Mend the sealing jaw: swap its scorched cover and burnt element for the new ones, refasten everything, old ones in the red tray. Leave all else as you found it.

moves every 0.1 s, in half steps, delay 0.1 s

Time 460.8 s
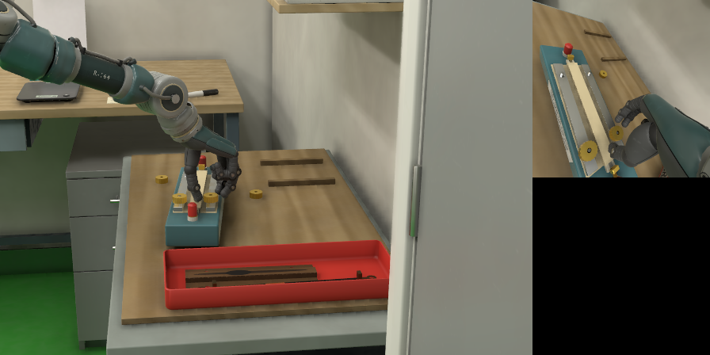C519 R474632623499600500577501564035t515522624i524571625m507572625r490540566l478539559e396548564

R498498504500438500500
R498498504500430500500
R498498504502416499500
R498498504502402499500e552530535
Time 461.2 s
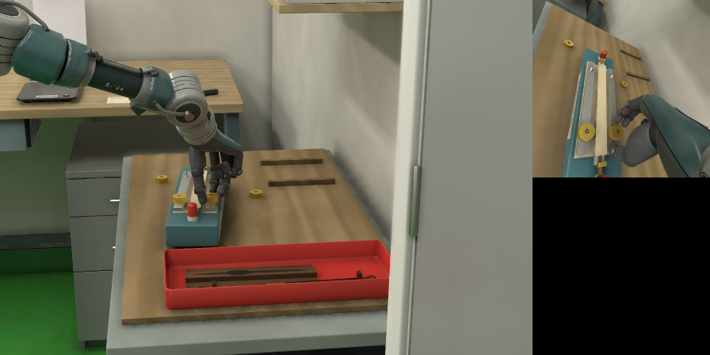C519 R475632623499600500539501592035t515522624i524571625m507572625r490540566l478539559e400551566

R498498504502394499500
R498498504500390500500
R498500504500388500500
R499500503497388499500t500503500i500497500m500497500e579514570
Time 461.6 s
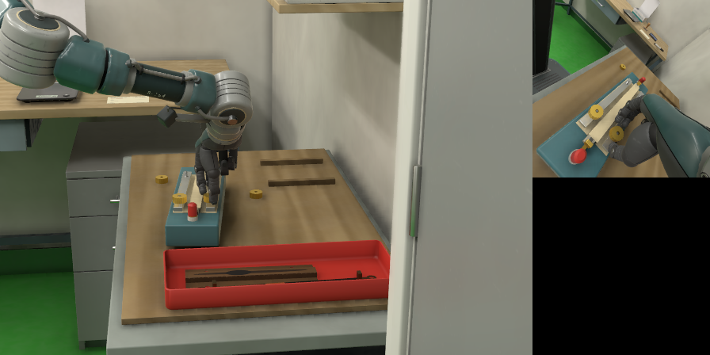C519 R475632624500600501464499593035t515522624i524571625m507572625r490540566l478539559e413557575

R498502501497388499500t500504500i500495500m500495500
R497502499497388499500t500504500m500495500
R496502501497388499500t499504500i500495500m500495500e552496557
R498502501497398499500t499504500i500495500m500495500
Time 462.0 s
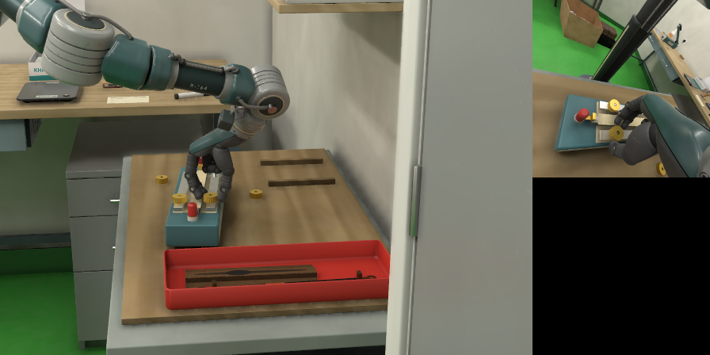C519 R475632624500600502408499538026t516526624i524567625m507567625r490540566l478539559e427560589

R500500500497436499500t500504500i500495500m500495500
Rt500504500i500497500m500495500
R497500499t500499500i499500500m500497500
Rt501507498i499495498m500497498r500500499
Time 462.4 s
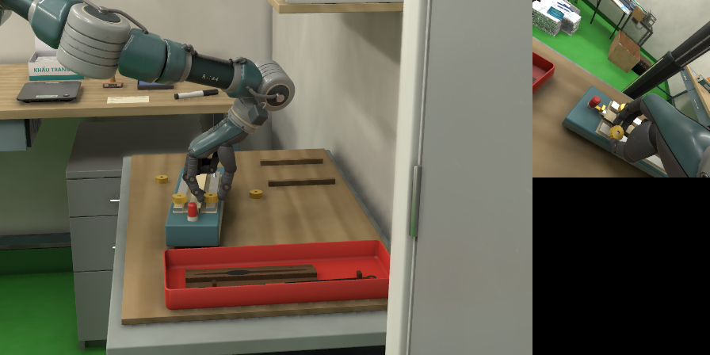C519 R475632624499600501400499501020t515529625i524564626m506562626r490540566l478539559e432558594

R498500501500510500500t502515496i498491498m499494497r500500497l501500497
R498500501500550500500t502520494i498489497m499491496
R498500501499588498500t502516495i499491497m500493497r500500497
R497500499500608500500t502512497i499492498m500495498r500500497l501501498e459502453
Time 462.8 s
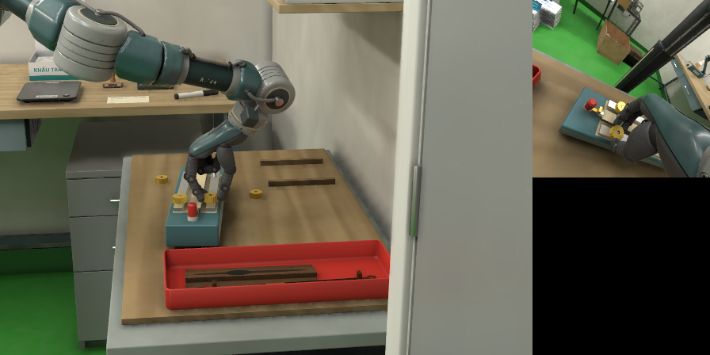C519 R475633624499600501403499524017t514530624i524563626m506561625r490540563l479539557e431559593

R497500499500612500500t503514496i499492498m500494498l501501498
R497500499500612500500t504516495i498491497m500493497r500500497l500500498
R496500501500612500500t504518494i498490496m500492496r500500497l500500498
R496500501500612500500l500500498e424480435
